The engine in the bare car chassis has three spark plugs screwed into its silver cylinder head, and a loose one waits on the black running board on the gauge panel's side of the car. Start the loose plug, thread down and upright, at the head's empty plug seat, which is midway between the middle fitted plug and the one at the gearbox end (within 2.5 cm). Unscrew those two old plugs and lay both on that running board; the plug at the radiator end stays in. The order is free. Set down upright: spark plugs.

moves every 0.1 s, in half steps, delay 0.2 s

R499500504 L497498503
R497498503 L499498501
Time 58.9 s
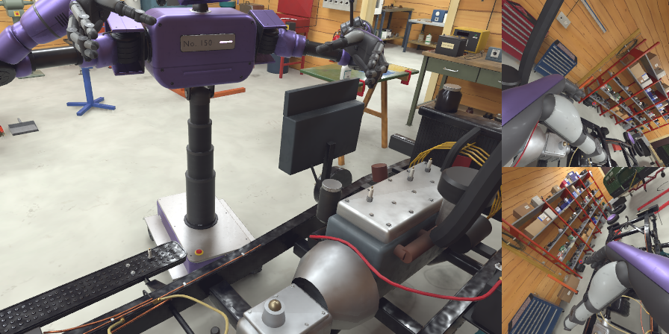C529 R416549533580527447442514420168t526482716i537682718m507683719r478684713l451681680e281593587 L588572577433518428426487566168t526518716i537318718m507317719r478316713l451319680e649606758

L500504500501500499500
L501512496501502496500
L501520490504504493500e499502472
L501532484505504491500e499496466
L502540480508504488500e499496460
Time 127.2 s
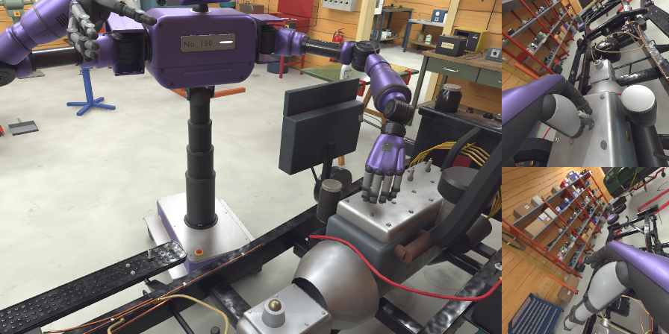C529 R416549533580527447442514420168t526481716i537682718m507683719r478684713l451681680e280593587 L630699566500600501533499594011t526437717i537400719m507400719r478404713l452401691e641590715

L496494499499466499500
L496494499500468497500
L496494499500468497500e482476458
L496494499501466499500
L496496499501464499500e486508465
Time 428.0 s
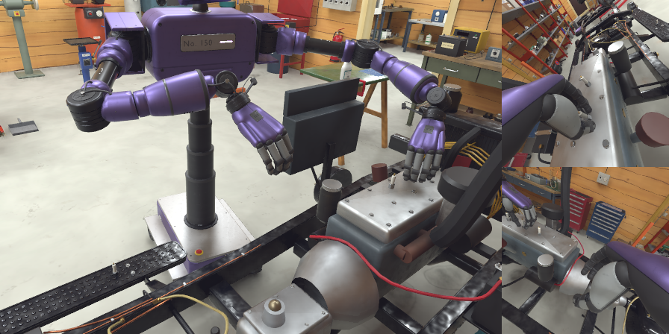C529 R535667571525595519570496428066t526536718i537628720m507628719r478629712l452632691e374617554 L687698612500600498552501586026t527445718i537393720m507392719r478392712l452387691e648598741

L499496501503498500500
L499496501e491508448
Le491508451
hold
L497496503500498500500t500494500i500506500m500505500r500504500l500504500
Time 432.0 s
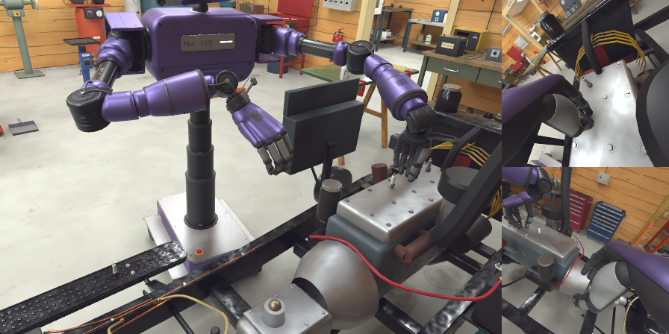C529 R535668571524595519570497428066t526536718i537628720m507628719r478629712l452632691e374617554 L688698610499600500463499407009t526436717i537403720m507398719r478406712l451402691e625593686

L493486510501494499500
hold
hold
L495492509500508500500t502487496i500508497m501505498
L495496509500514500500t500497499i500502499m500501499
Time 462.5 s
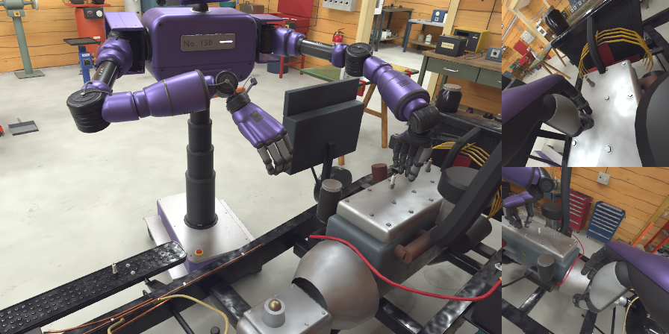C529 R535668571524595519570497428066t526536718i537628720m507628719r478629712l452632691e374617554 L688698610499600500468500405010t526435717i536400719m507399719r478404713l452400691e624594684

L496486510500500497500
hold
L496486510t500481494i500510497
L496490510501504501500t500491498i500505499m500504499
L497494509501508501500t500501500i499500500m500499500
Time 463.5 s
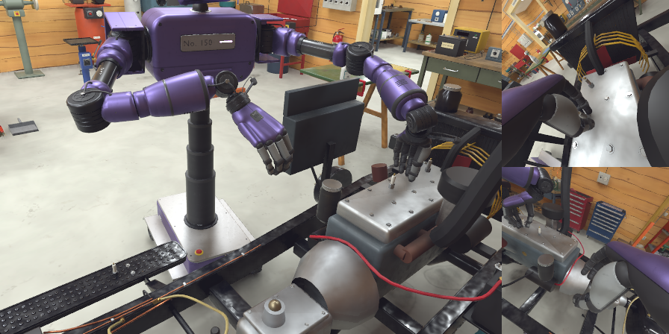C529 R535667571524595520570497429066t526536718i537628720m507628719r478629712l452632691e374617554 L688697610501600500455501411016t526439718i536397719m507397720r478401712l452397691e627592688

L494496503500570503500t500504500m500498500
Re507504501 L494496503500576503500e531482561
L494498503499588501500i500499500
L494496503497598503500t500499500e538486598
L495498509499600504500
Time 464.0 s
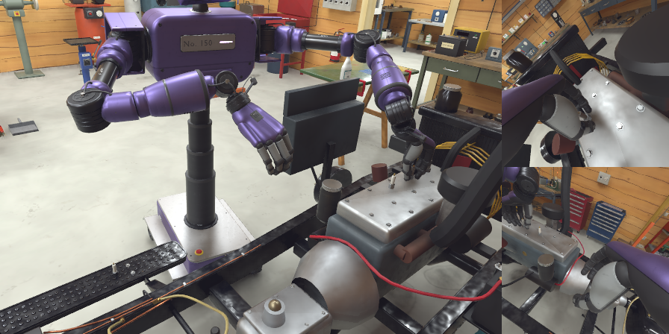C529 R535667571524595520570497429066t526536718i537628720m507628719r478629712l452632691e374617554 L687698609501600501406502467026t526445718i536393719m507392719r478391713l452388691e641580714

L496496507496598504500e529506606
L495496506496590504500e520510593
L496494507494580503500e514516573
L499494507494566503500e508514553
L500494506493556504500
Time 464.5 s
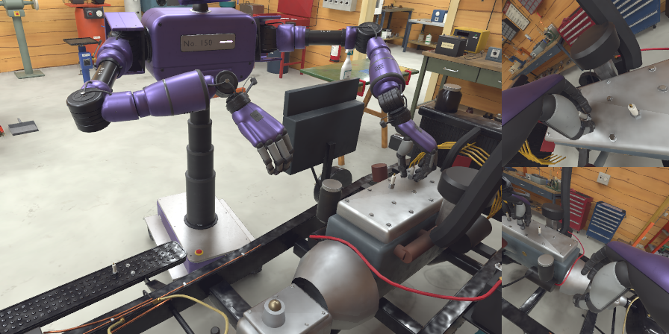C529 R535668571524595519570497429066t526536718i537628720m507628719r478629712l452632691e374617554 L686698610501600503412499548026t526444718i536392719m507392719r478391713l452388691e647578740

L500494506494550503500
L500496506493546502500
L502494504494540500500e500510494
L503494506496536502500
L502494504496534502500
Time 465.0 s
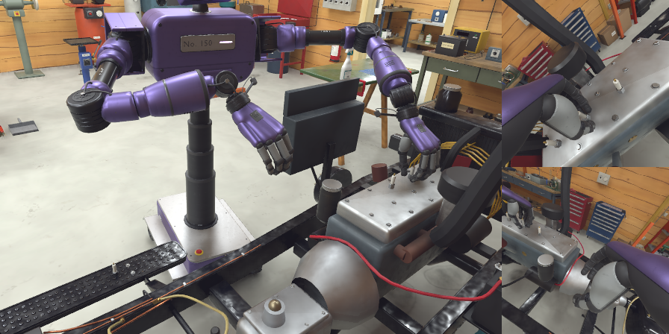C529 R535667571524595519570497429066t526536718i537628720m507628719r478629712l452632691e374617554 L685698611500600502449499586026t526444718i536392719m507392719r478391713l452388691e649580755

L502496504499532501500
L502496504499532501500
L502496504499532501500
L502498504499534501500
L502498504497536503500e498534452
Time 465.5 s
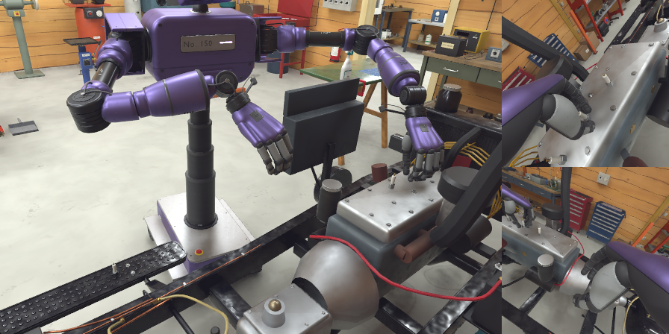C529 R535667571524595519570496428066t526536718i537628720m507628719r478629712l452632691e374617554 L686698611501600501485499599026t526444718i536392719m507392719r478391713l452388691e649585757

L499498504499540501500
L500496503499542501500
L499498504500548503500
L499500504500552503500
L500500503501546501500
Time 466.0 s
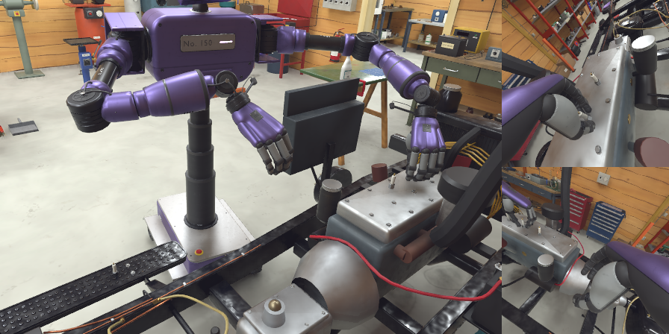C529 R535667571525595519570496428066t526536718i537628720m507628719r478629712l452632691e374617554 L686697612501600500527500596026t526444718i536392719m507392719r478391713l452388691e649593750

L497500503501536501500
L496498502503520500500
L497500503503506500500
hold
L499498504
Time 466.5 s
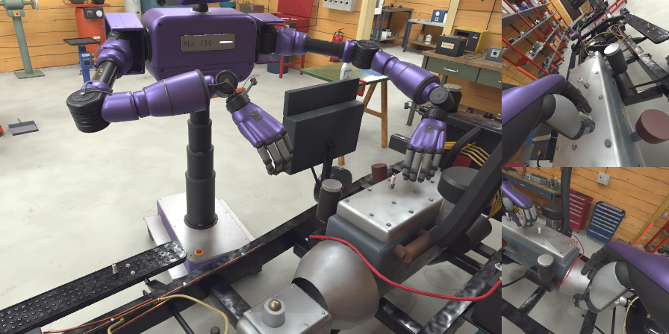C529 R535667571524595519570497428066t526536718i537628720m507628719r478629712l452632691e374617554 L686697612500600499553501585026t526444718i536392719m507392719r478391713l452388691e648598740

Lt500499500m500502500r500501500l500501500
L497496503501496499500t500495500i500504500m500505500r500504500l500504500e493504458
L497496503501492499500m500505500e493500466
L499496501500486500500t500496500i500504500m500505500r500505500l500504500
L500496503500482500500t500496500i500504500m500505500r500505500l500504500
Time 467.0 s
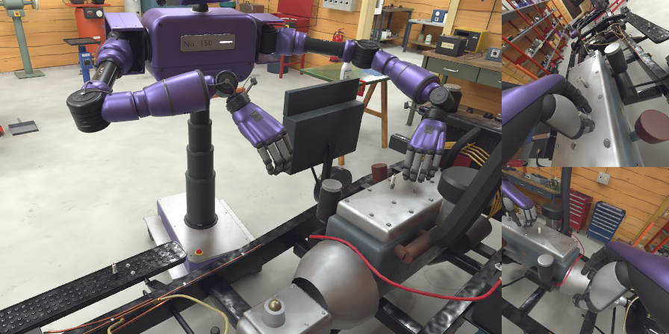C529 R535667571524595519570497429066t526536718i537628720m507628719r478629712l452632691e374617554 L686698612500600501550499586018t526440718i536395719m507396719r478394713l452391691e648596740

L497498503499474499500t500501500i500504500m500506500l500504500
L496496502497462500500i500504500m500501499r500505500l500504500
L497496503497456500500t500499500i500499500m500502499r500505500l500505500
L499496504497452500500t501489497i500503499m501504498r500505500l500505500e502478513
L499496501497454500500t502481495i500507498m501507498
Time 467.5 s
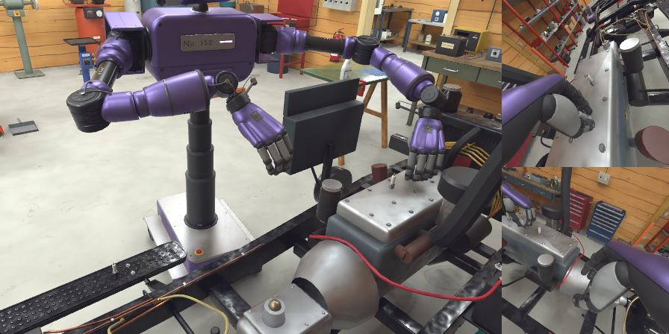C529 R535667571524595519570497429066t526536718i537628720m507628719r478629712l452632691e374617554 L686698612500600501523499597015t526440718i537399719m506399720r478402713l452398691e649593750

L497494500497458497500t502477493i499511496m501508497
L496496502499462499500t501479493
L497494500499466499500t500479493i499511496m500508497
L497494500499466499500
L497494500499468499500
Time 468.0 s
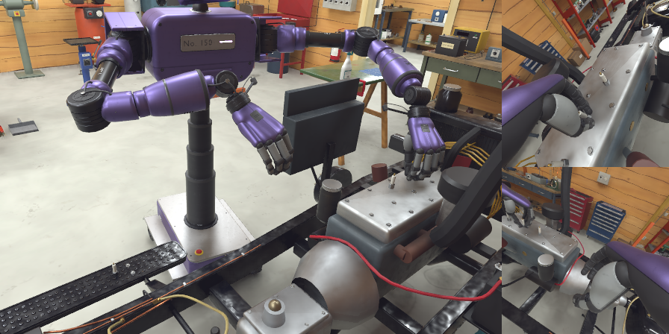C529 R535667571524595519570497429066t526536718i537628720m507628719r478629712l452632691e374617554 L686698611500600500482499598009t528436717i537400719m507401719r478405713l452401691e649584757

L497496500501468499500e499498463
L497496500501466499500
L499496499501464499500
L499496499501460499500
L499496499503456500500
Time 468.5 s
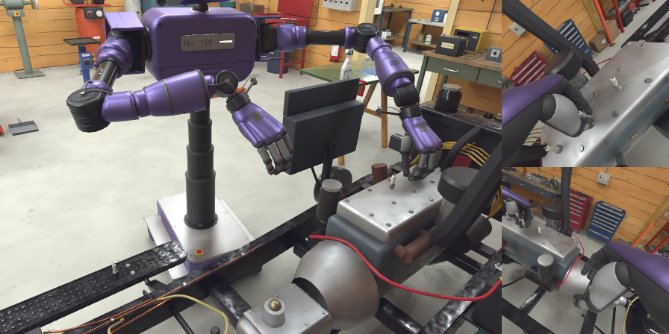C529 R535667571524595519570497429066t526536718i537628720m507628719r478629712l452632691e374617554 L686698611500600500454500589009t527436717i537401719m506401720r478405713l452401691e649581758

L499496499503450500500
L499496499501442499500e493496417
L501496499501436499500
L501496499503426500500
L503496497506416500500e475500351
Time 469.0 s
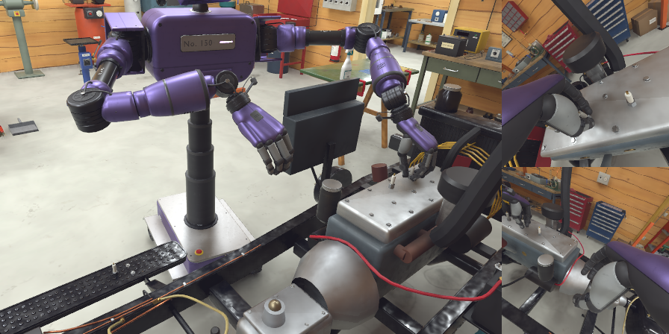C529 R535667571524595519570497429066t526536718i537628720m507628719r478629712l452632691e374617554 L686698610500600498417501556009t527436717i537401719m506401720r478405713l452401691e649580751

L503496497506408500500
L504496498507402501500e453514322
L503496500507402501500
L503496500507408498500
L501496501507416498500t499479493i499508497
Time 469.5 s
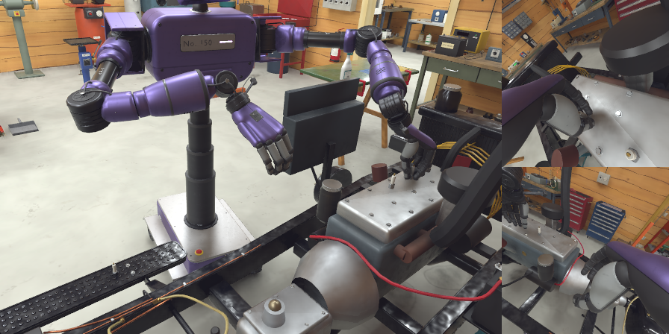C529 R535667571525595519570496428066t526536718i537628720m507628719r478629712l452632691e374617554 L687698610498600497406498465009t527436717i537402718m506401720r478405713l452401691e642581717

L500496503506424500500e425548357
L500496506504434498500
L500494506503442497500
L497492509503450497500m501509496
L497490509501462499500
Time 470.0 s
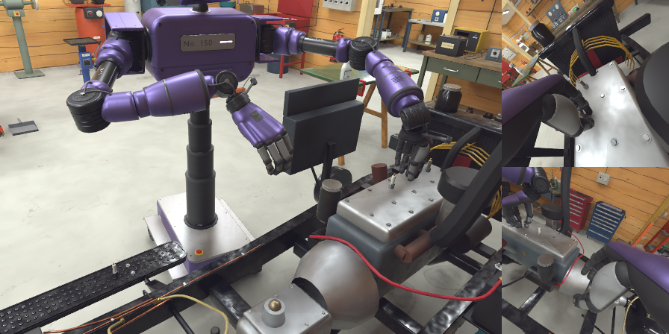C529 R535667571524595519570496428066t526536718i537628720m507628719r478629712l452632691e374617554 L688698610499600499452499412009t527436717i537401718m506401720r478405713l452401691e629590691

L496486510501476499500
L493486510501488499500
hold
L495486509500502497500
hold
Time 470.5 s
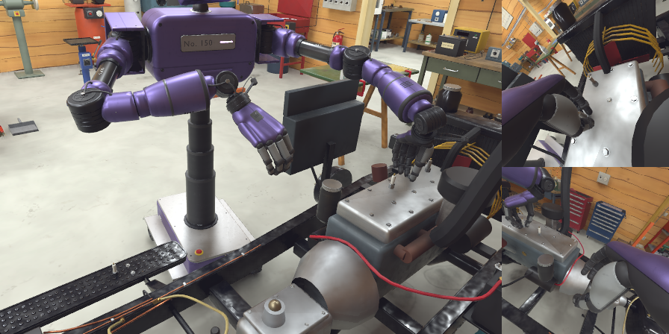C529 R535668571524595519570497429066t526536718i537628720m507628719r478629712l452632691e374617554 L688698610499600500473500404009t527436717i537401718m506401720r478405713l452401691e622595682

hold
L496492507500506500500t499488496i500505498m501505497e465518459
L496494507500514500500t500498500i500501500m500501500
L497494506500524500500t500501500i500499500m500499500r500499500l500499500
L499496504500534500500t500502500i500498500m500497500r500497500l500497500
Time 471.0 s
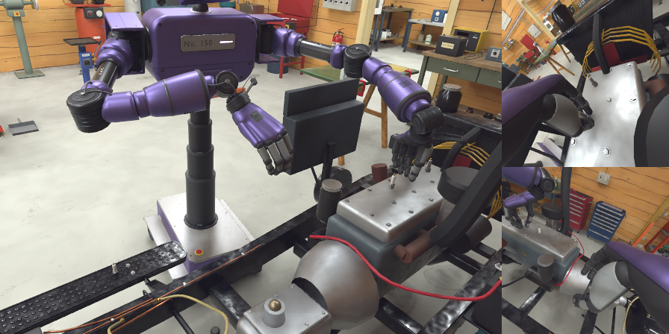C529 R535668571524595519570497429066t526536718i537628720m507628719r478629712l452632691e374617554 L688698610500600500467500406010t527436717i537400719m506401720r478405713l452401691e624592684

L497496503500548503500t500503500i500496500m500496500r500495500l500495500
L497496503500558503500t500505499i500493500m500491499r500491500l500491500e519484529
L497496503499564501500t499506500m501492500r500489500l500490500
L494498503499572501500t499504500i500497501m501495500
Re507504501 L493498502500582503500i500499501m501500500e532482568
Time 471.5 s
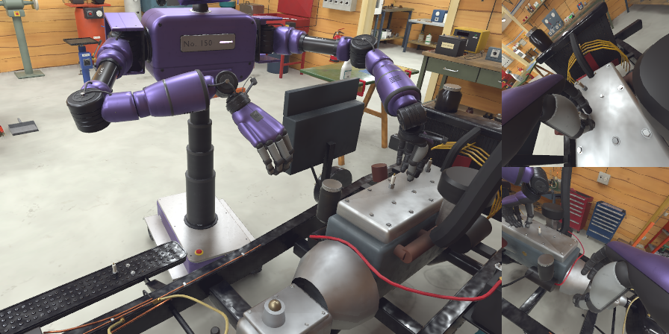C529 R535667571524595520570497429066t526536718i537628720m507628719r478629712l452632691e374617554 L688697610501600500428501431024t527443717i537394719m506392719r478395713l452392691e634583700

L494498503500592503500
L493496504497600503500l500499500e538492601
L493498507496602504500e534496611
L493496507496596504500t500499500e526508601
L495496506496586504500e519518586
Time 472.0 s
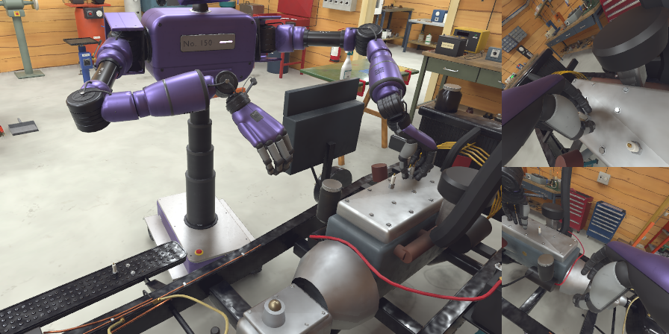C529 R535667571524595520570497429066t526536718i537628720m507628719r478629712l452632691e374617554 L687697610501600502401501514026t526445718i537393720m507392719r478391713l452388691e645576730

L496496504494574503500e512524569
L496496507493562502500e510538551
Re507508504 L497498509494556503500
L500496506494550503500
L500498506494546503500
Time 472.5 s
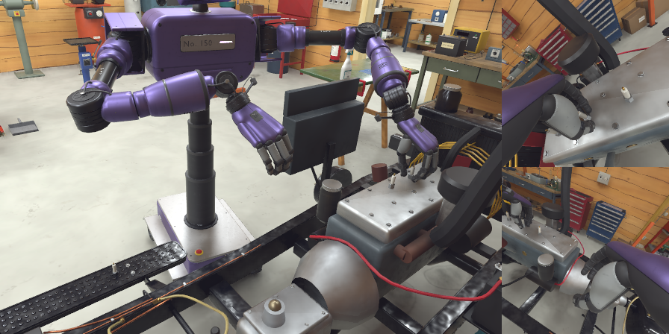C529 R535667571524595519570497429066t526536718i537628720m507628719r478629712l452632691e374617554 L686698610501600503430498571025t526444717i537393720m507392719r478391713l452388691e649580750

L502496504493540502500
L500494506496536502500
L500496506496534502500
L500496503496532502500
L500498506499532501500e500522462
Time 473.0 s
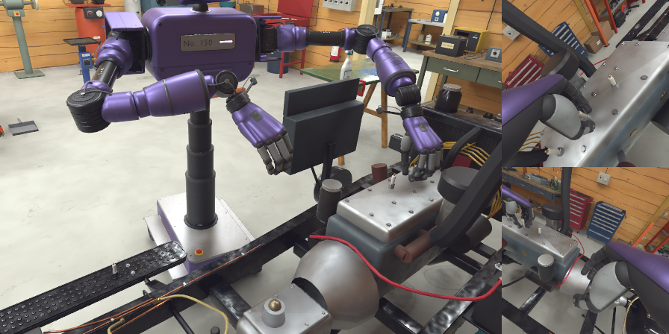C529 R535667571525595519570496429066t526536718i537628720m507628719r478629712l452632691e374617554 L686697611501600501469499595025t526444717i537393720m507392719r478391713l452388691e649584758

L499498504499532501500
L499496501497534500500
L499500504499538501500
L500500506500542503500
L500498506500546503500
